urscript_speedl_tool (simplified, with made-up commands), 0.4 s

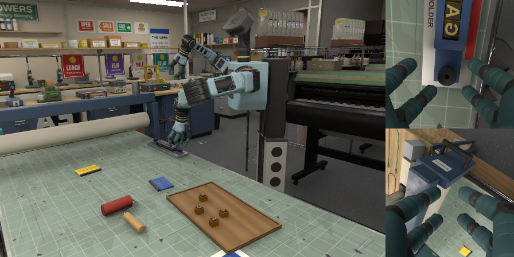R -122 118 1767, -46 87 16, 79 48 -38, 18, tips 19 -17 131, 19 17 131, -19 17 131, -19 -17 131. L -79 450 1365, -12 98 14, 73 -1 69, 56, tips 19 28 131, 19 -45 131, -19 -24 131, -19 23 131. Base. Camera 514, -1 26 97, 100 3 0

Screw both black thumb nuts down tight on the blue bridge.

right: speedl(in_tool([-0.162, 0.104, 0.139, -0.29, -0.10, -0.51]), a=5)
right: rq_move(214)
right: set_thumb([0.000, 0.000, 0.000])
right: set_index([0.000, 0.000, 0.000])
right: set_middle([0.000, 0.000, 0.000])
right: set_ring([0.000, 0.000, 0.000])
left: speedl(in_tool([-0.011, -0.008, 0.012, 0.08, -0.31, -0.97]), a=5)
left: rq_move(178)
left: set_thumb([0.000, -0.008, 0.000])
left: set_index([0.000, 0.034, 0.001])
left: set_middle([0.000, 0.000, 0.000])
left: set_ring([0.000, 0.000, 0.000])
set_base([0.000, 0.000, 0.000])
